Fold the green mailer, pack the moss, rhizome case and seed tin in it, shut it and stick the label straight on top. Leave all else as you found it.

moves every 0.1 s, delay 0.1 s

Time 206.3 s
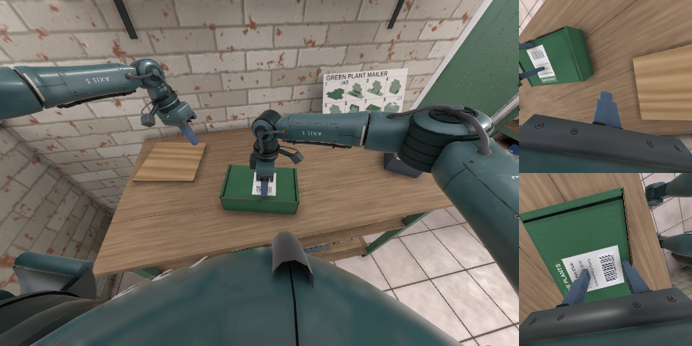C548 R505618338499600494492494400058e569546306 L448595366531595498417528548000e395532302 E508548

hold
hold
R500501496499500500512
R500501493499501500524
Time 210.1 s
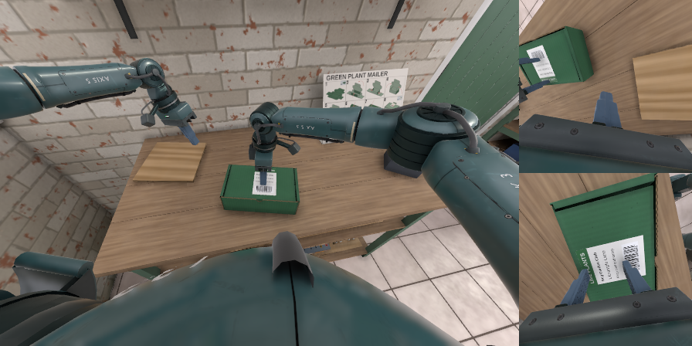C548 R506617349500600503492503400060e565546306 L448595366531595498417528548000e395532303 E508548

R511510499
R502508499
hold
R500498498
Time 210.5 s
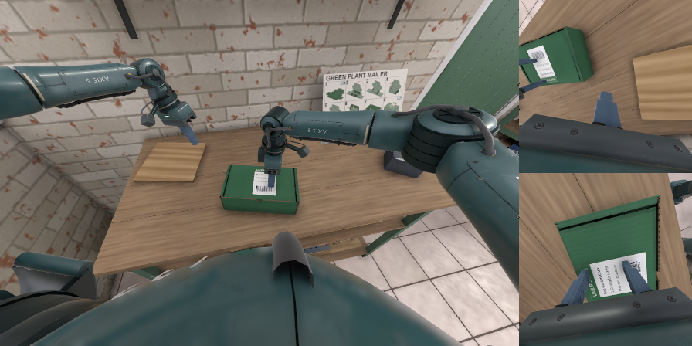C548 R511619349500600503492503400060e571546306 L448595366531595498417528548000e395532303 E508548

R500493494
R499493486
R498498479
R499506483
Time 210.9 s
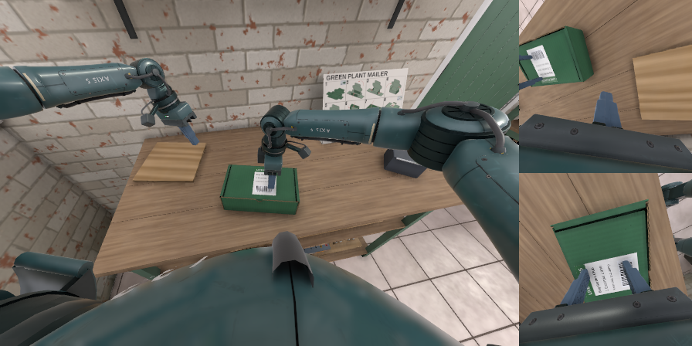C548 R511617344500600503492503400060e573545305 L448595366531595498417528548000e395532303 E508548

R499510492
R500508498
R500504499
hold
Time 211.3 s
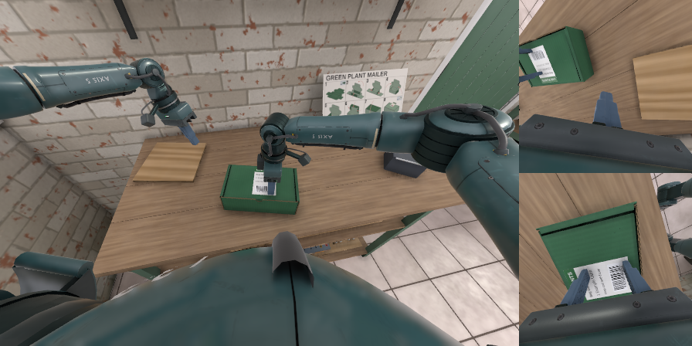C548 R510619341500600503492503400060e574545305 L448595366531595498417528548000e395532303 E508548

hold
R506485499
R513468497499500500494
R526466494502500500500
R538477489504500499493
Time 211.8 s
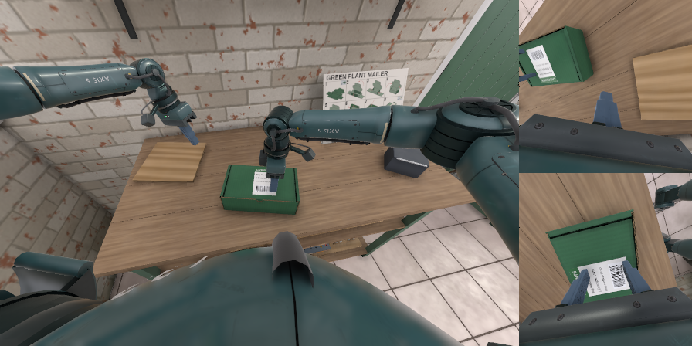C548 R513612340500600503492503400057e578541304 L448595366531595498417528548000e395532302 E508548

R544484488504500500500
R545487488504500500495e543486478
R545487487504500499500
R544487487504500499495
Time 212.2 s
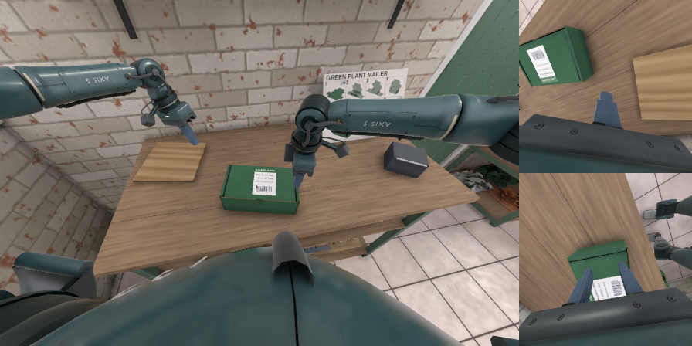C548 R530604336500600509492509401045e595535297 L448595366531595498417528548000e395532303 E508548

R541489489504500500500
R535491491503500500500
R524493493502500499500
R513496496
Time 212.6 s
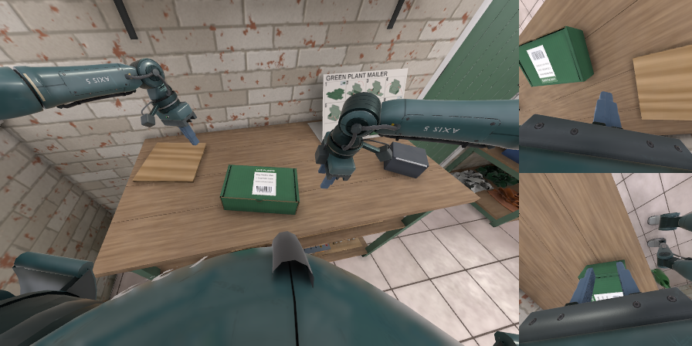C548 R548600331501599515492515402040e611533285 L448595366531595498417528548000e395532303 E508548

R506498498
R503499500
R501500500
hold
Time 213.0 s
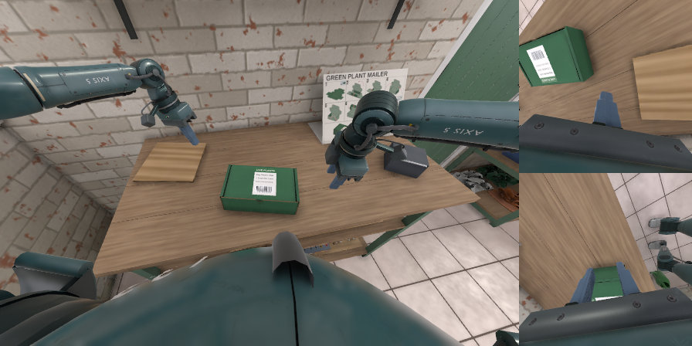C548 R552598330502599516492516402040e614532282 L448596366531595498417528548000e395532303 E508548

hold
hold
L500500500500500500540
hold
hold
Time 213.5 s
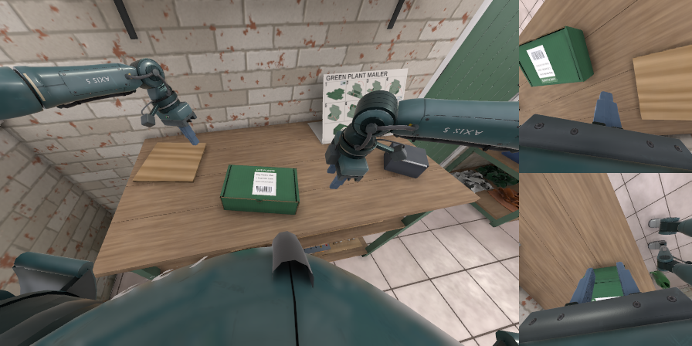C548 R552598330502599516492516402040e614532282 L448595366531595498417528548002e395532303 E508548

hold
hold
hold
hold
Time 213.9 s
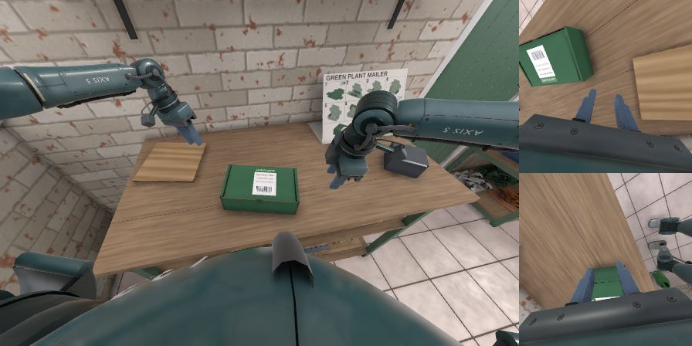C548 R552598330502599516492516402040e614532282 L448595366531595498417528548038e395532303 E508548

hold
hold
hold
hold
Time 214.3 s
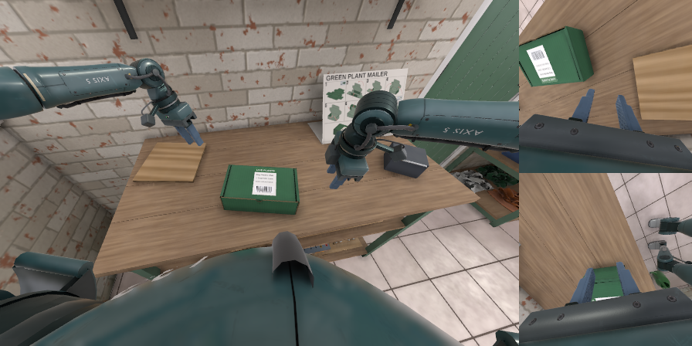C548 R552598330502599516492516402040e614532282 L448595366531595498417528548040e395532303 E508548

hold
hold
hold
hold
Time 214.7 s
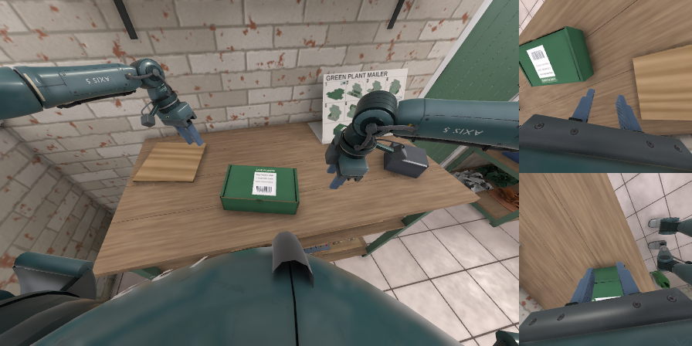C548 R552598330502599516492516402040e614532282 L448595366531595498417528548040e395532303 E508548

done
